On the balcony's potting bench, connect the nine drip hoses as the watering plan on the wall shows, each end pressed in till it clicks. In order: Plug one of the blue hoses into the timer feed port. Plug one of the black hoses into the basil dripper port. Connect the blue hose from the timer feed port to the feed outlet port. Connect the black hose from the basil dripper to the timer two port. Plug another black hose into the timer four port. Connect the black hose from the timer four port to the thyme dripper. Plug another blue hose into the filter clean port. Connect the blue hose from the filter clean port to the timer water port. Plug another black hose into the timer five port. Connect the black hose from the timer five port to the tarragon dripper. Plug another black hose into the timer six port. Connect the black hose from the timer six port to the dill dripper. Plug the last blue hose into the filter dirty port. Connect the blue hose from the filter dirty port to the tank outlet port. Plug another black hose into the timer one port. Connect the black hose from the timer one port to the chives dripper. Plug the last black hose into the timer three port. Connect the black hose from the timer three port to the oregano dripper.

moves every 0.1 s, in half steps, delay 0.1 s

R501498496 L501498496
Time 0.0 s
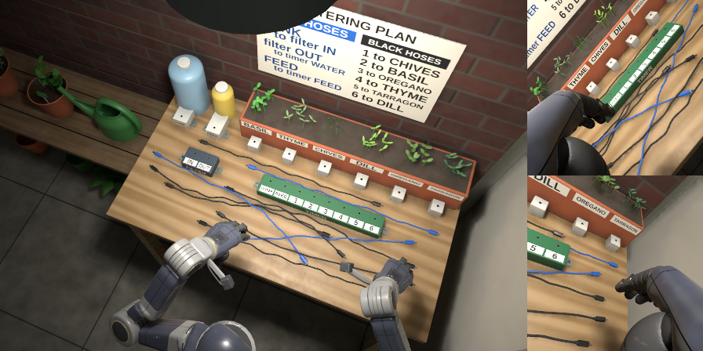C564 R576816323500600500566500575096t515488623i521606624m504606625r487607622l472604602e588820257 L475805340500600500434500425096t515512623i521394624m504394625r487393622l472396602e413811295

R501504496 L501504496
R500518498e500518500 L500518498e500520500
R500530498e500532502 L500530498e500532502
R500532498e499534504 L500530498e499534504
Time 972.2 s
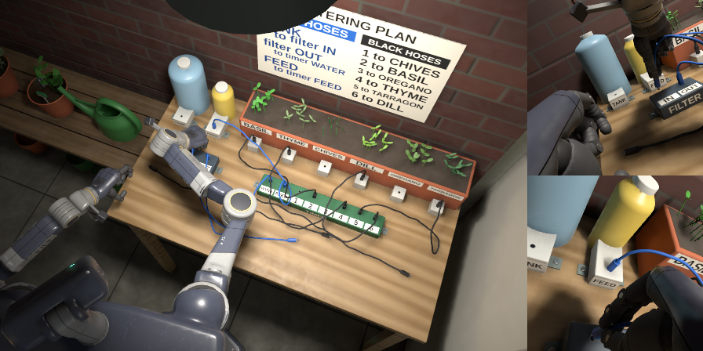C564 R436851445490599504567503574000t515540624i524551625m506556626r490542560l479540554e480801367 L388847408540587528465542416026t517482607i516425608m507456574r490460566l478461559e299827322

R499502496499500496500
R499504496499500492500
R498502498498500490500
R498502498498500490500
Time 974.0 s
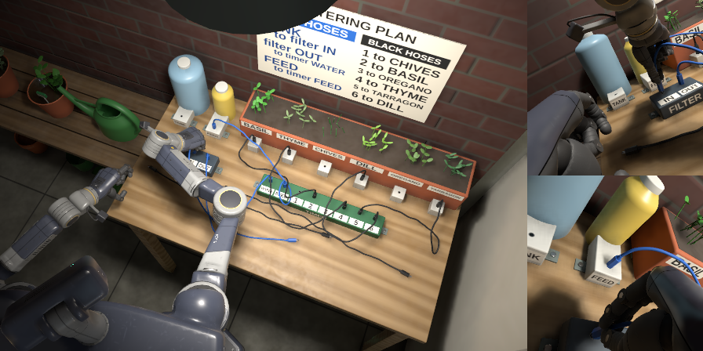C564 R436854445502600502567497574000t515540624i524551625m506556626r490542560l479540554e473801368 L388847408540587528465542416026t517482607i516425608m507456574r490460566l478461559e299827322

hold
hold
hold
hold
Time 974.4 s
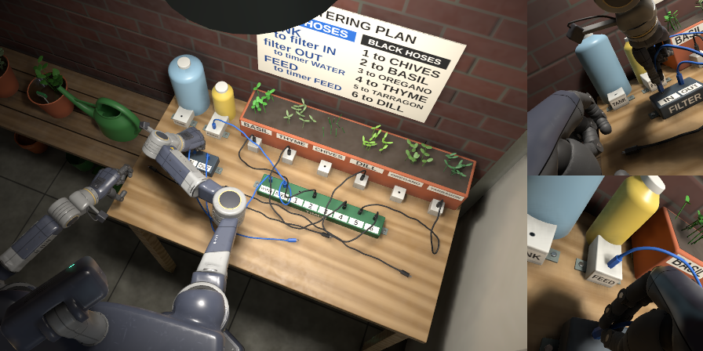C564 R436855445502600502567497574000t515540624i524551625m506556626r490542560l479540554e473801368 L388847408540587528465542416026t517482607i516425608m507456574r490460566l478461559e299827322

L500498498
hold
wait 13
R500504498
hold
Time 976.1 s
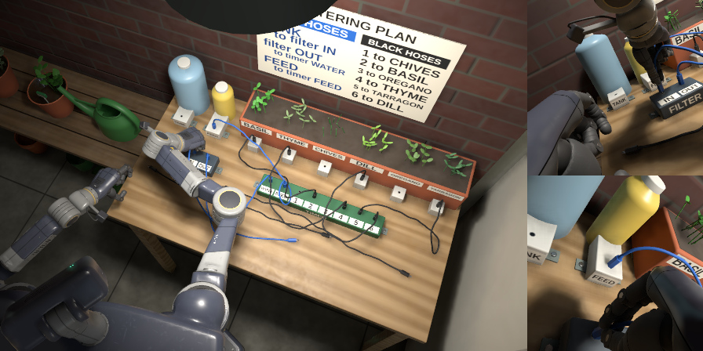C564 R436855445502600502567497574000t515540624i524551625m506556626r490542560l479540554e473801368 L388846408540587528465542416026t517482607i516425608m507456574r490460566l478461559e299827322

R500506498
R500508500
hold
hold
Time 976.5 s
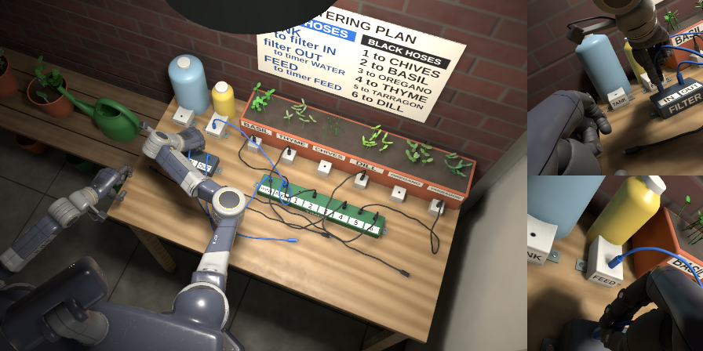C564 R435855445502600502567497574000t515540624i524551625m506556626r490542560l479540554e473801369 L388846408540587528465542416026t517482607i516425608m507456574r490460566l478461559e299827322

hold
R501516496
R501522494
hold
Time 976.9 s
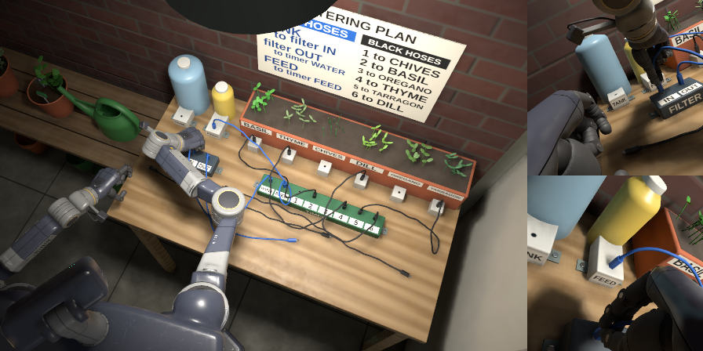C564 R435855445502600503567497574000t515540624i524551625m506556625r490542560l479540554e472801368 L388846408540587528465543416026t517482607i516425608m507456574r490460566l478461559e299827322

hold
hold
R505516497
hold
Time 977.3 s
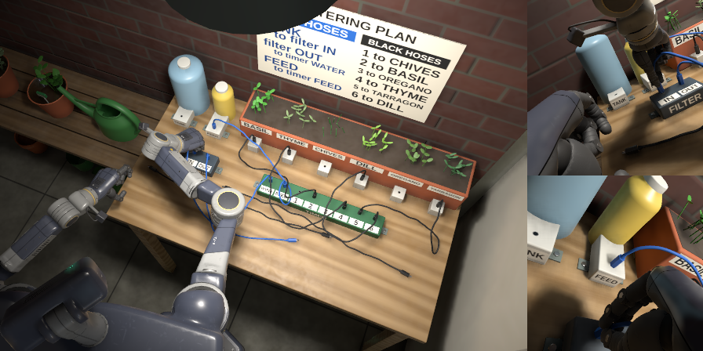C564 R435856445502600503567496574000t516540624i524551625m506556625r490542560l479540554e472802368 L388846408540587528465543416026t517482607i516425608m507456574r490460566l478461559e299827322

hold
R507518495t500504499
R509522495t500506498i499498499m500496498r500500499
R511530494r500500498l500501499
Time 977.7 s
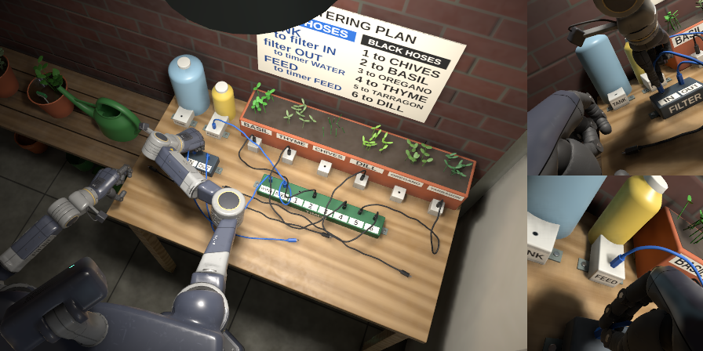C564 R435856445502600503567496574000t516540624i524551625m506556625r490542560l479540554e473802368 L388846408540587528465543416026t517482607i516425608m507456574r490460566l478461559e299827322

R511538494r500501498l500501498
R509538493r500501498
hold
hold
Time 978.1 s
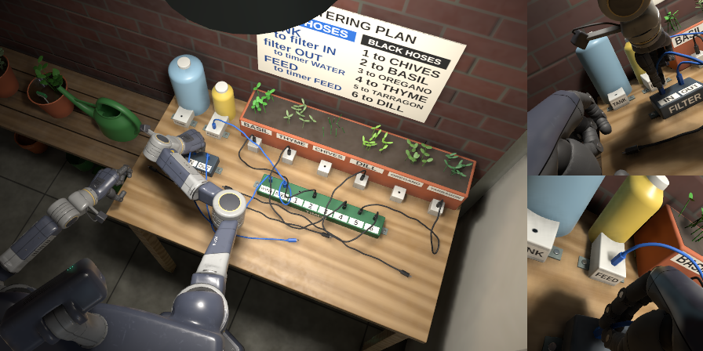C564 R435857445502600504567496574000t515541623i524551625m506556625r490542558l478541553e473803368 L388846408540587528465543416026t517482607i516425608m507456574r490460566l478461559e299827322

hold
hold
R505518497t500505499m500496499
R502506498t500504499i499498500
R502498498
